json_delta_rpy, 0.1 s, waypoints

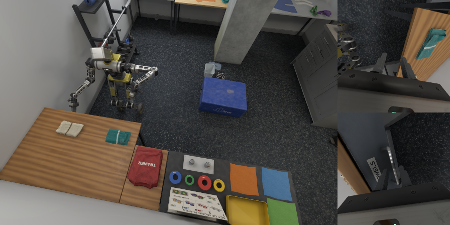R 503 -441 729, 75 0 -67, -67 1 -75, 30. L 370 333 1000, 37 -19 -91, 91 -9 40, 40. Base. Camera 1192 853 2361, -48 -6 -87, -17 99 2

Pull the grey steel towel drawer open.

{"right": {"position": {"x": 9.5, "y": 0.6, "z": -7.9}, "rotation": {"roll": -0.1, "pitch": -0.3, "yaw": 0.2}}, "left": {"position": {"x": -0.1, "y": -0.5, "z": 0.1}}, "base": {"forward": 1.1, "left": 0.0, "turn_left": 0.0}}
